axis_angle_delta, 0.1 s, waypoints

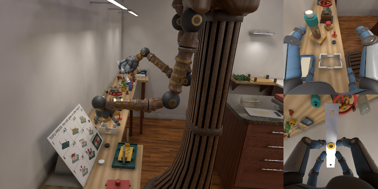R 535 -454 1257, 69 -33 -64, 72 36 59, 44, tips 0 -32 178, 33 2 178, 2 32 177, -31 -2 177. L 562 77 1065, -3 -82 -57, -72 -38 58, 195, tips 0 113 177, 111 0 178, 0 -112 178, -112 0 178. Base. Camera 293 1374 1659, 3 -94 -33, -100 -5 4

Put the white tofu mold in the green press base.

right position: 0.0 0.0 0.0; rotation: -0.04 0.60 0.80 0.6; gripper: 2.9; thumb: 0.2 1.3 -0.6; index: -1.8 -1.3 -0.9; middle: -1.3 -1.5 -0.7; ring: 1.4 1.2 -0.7
left position: 0.0 0.0 -0.1; rotation: 0.60 -0.62 0.50 0.3; thumb: 0.0 0.0 -0.1; index: 0.0 0.0 0.0; middle: 0.0 -0.1 0.0; ring: 0.0 0.0 0.0
base: 0.0 -0.1 0.0
